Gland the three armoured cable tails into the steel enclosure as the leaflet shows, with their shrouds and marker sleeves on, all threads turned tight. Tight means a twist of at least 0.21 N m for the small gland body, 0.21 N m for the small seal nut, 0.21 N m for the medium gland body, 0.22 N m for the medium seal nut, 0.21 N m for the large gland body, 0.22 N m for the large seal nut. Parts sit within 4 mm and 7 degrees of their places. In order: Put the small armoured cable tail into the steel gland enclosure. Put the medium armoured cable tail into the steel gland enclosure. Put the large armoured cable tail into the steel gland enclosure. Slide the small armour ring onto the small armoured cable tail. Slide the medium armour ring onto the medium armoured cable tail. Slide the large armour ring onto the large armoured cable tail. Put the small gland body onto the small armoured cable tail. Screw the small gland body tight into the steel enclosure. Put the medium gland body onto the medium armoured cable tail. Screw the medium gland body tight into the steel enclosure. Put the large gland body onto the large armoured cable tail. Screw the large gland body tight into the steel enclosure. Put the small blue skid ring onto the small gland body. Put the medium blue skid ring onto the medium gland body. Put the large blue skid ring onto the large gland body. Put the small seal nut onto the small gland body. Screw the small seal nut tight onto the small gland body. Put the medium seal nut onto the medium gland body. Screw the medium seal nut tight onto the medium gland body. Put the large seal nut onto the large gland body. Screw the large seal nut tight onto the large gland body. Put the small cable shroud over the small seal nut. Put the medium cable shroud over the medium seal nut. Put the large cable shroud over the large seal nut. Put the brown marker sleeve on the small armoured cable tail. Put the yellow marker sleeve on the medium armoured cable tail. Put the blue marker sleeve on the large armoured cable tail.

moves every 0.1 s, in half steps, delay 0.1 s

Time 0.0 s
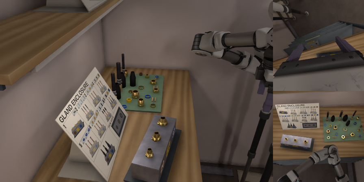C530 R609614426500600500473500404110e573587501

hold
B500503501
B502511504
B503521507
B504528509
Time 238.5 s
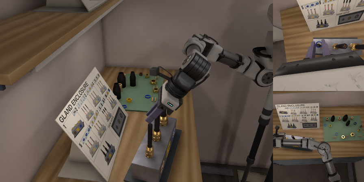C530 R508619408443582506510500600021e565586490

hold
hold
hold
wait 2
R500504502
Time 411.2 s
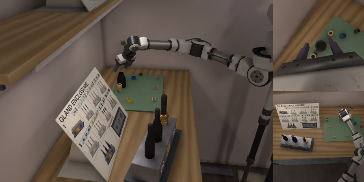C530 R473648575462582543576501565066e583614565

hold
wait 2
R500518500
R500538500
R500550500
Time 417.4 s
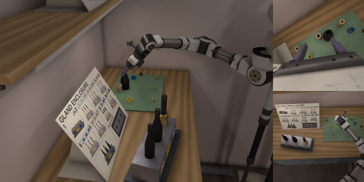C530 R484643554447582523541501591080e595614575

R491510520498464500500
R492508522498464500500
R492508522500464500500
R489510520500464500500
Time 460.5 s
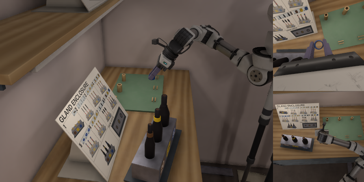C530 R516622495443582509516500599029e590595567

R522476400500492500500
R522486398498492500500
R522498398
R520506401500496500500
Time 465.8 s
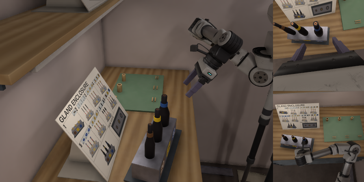C530 R548616453443582505508500600090e576580539

done
